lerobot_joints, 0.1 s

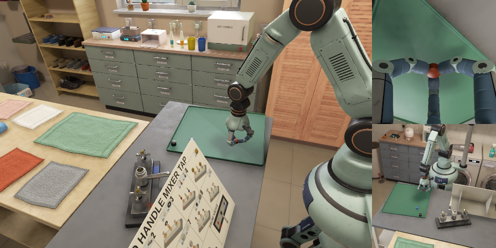R joints 17 26 123 3 26 -33, 381 -122 57, 0 0 -100, 98 22 0, 15, tips 0 -17 131, 13 7 132, -13 7 132. Torso joints 312. Base. Camera 262 685 738, 32 -75 -59, -93 -36 -5
{"j1.pos": 17.2, "j2.pos": 26.1, "j3.pos": 123.3, "j4.pos": 3.0, "j5.pos": 25.6, "j6.pos": -32.6, "grip.pos": 11, "thumb_x.pos": 0.0, "thumb_y.pos": -16.7, "thumb_z.pos": 131.5, "index_x.pos": 13.3, "index_y.pos": 7.3, "index_z.pos": 131.6, "middle_x.pos": -13.2, "middle_y.pos": 7.2, "middle_z.pos": 132.0, "t1.pos": 311.9, "forward.pos": 0.0, "left.pos": 0.0, "turn_left.pos": 0.0}

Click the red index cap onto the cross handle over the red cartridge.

{"j1.pos": 11.5, "j2.pos": 24.1, "j3.pos": 117.9, "j4.pos": 2.2, "j5.pos": 33.2, "j6.pos": -29.9, "grip.pos": 0, "thumb_x.pos": 0.0, "thumb_y.pos": -9.2, "thumb_z.pos": 127.4, "index_x.pos": 2.3, "index_y.pos": 1.1, "index_z.pos": 124.0, "middle_x.pos": -2.2, "middle_y.pos": 0.9, "middle_z.pos": 124.0, "t1.pos": 311.9, "forward.pos": 0.0, "left.pos": 0.0, "turn_left.pos": 0.0}
